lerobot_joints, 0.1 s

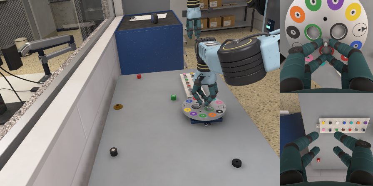R joints 19 127 -21 130 -61 70 112, 326 -378 238, 0 0 -100, 0 100 0, 30, tips 19 -23 131, 19 23 131, -19 23 131, -19 -23 131. L joints 77 13 -99 104 -105 83 60, 347 -28 58, -1 2 -100, 84 -54 -2, 7, tips 18 10 131, 19 -13 131, -19 -5 130, -19 5 130. Torso joints 657. Base. Camera 540 767 531, 7 -88 -46, -99 -2 -11
{"right_j1.pos": 18.9, "right_j2.pos": 126.5, "right_j3.pos": -21.1, "right_j4.pos": 129.9, "right_j5.pos": -61.4, "right_j6.pos": 70.1, "right_j7.pos": 111.8, "right_grip.pos": 27, "right_thumb_x.pos": 18.6, "right_thumb_y.pos": -22.8, "right_thumb_z.pos": 131.2, "right_index_x.pos": 18.6, "right_index_y.pos": 23.2, "right_index_z.pos": 131.1, "right_middle_x.pos": -18.6, "right_middle_y.pos": 23.2, "right_middle_z.pos": 131.1, "right_ring_x.pos": -18.6, "right_ring_y.pos": -23.2, "right_ring_z.pos": 131.1, "left_j1.pos": 76.8, "left_j2.pos": 13.0, "left_j3.pos": -98.7, "left_j4.pos": 104.0, "left_j5.pos": -104.8, "left_j6.pos": 83.0, "left_j7.pos": 60.0, "left_grip.pos": 6, "left_thumb_x.pos": 18.5, "left_thumb_y.pos": 10.3, "left_thumb_z.pos": 130.7, "left_index_x.pos": 18.6, "left_index_y.pos": -12.5, "left_index_z.pos": 131.2, "left_middle_x.pos": -18.6, "left_middle_y.pos": -4.5, "left_middle_z.pos": 129.8, "left_ring_x.pos": -18.6, "left_ring_y.pos": 4.6, "left_ring_z.pos": 129.8, "t1.pos": 657.2, "forward.pos": 0.0, "left.pos": 0.0, "turn_left.pos": 0.0}

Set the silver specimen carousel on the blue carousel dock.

{"right_j1.pos": 19.0, "right_j2.pos": 126.6, "right_j3.pos": -21.2, "right_j4.pos": 130.0, "right_j5.pos": -61.4, "right_j6.pos": 70.1, "right_j7.pos": 111.8, "right_grip.pos": 27, "right_thumb_x.pos": 18.6, "right_thumb_y.pos": -23.0, "right_thumb_z.pos": 131.2, "right_index_x.pos": 18.6, "right_index_y.pos": 23.6, "right_index_z.pos": 131.2, "right_middle_x.pos": -18.6, "right_middle_y.pos": 23.6, "right_middle_z.pos": 131.2, "right_ring_x.pos": -18.6, "right_ring_y.pos": -23.6, "right_ring_z.pos": 131.2, "left_j1.pos": 76.4, "left_j2.pos": 12.5, "left_j3.pos": -99.3, "left_j4.pos": 103.3, "left_j5.pos": -105.4, "left_j6.pos": 82.8, "left_j7.pos": 60.0, "left_grip.pos": 0, "left_thumb_x.pos": 18.5, "left_thumb_y.pos": -19.2, "left_thumb_z.pos": 112.2, "left_index_x.pos": 18.6, "left_index_y.pos": 30.4, "left_index_z.pos": 97.3, "left_middle_x.pos": -18.6, "left_middle_y.pos": 31.8, "left_middle_z.pos": 97.9, "left_ring_x.pos": -18.6, "left_ring_y.pos": -31.7, "left_ring_z.pos": 97.9, "t1.pos": 657.4, "forward.pos": -0.1, "left.pos": 0.0, "turn_left.pos": 0.0}
